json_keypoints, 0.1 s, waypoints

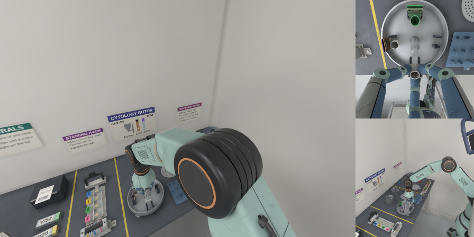R 442 311 125, 0 0 -100, -12 -99 0, 14, tips 0 -15 146, 14 7 146, -13 7 146. Base. Head -5 30. Camera 65 202 720, 87 -8 -49, -9 -100 0
{"arm": {"points": [441.5, 311.3, 245.0, 444.0, 327.9, 124.9, 439.8, 293.8, 125.0], "thumb": [0.0, -15.4, 145.9], "index": [13.7, 7.3, 146.2], "middle": [-12.7, 7.3, 146.1]}, "base": [0.0, 0.0, 0.000], "head": [-0.088, 0.517]}

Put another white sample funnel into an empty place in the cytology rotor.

{"arm": {"points": [441.4, 311.1, 241.0, 443.2, 321.3, 120.9, 440.7, 300.5, 121.0], "thumb": [0.0, -4.2, 140.4], "index": [-0.6, -2.1, 137.3], "middle": [1.8, 0.0, 138.1]}}
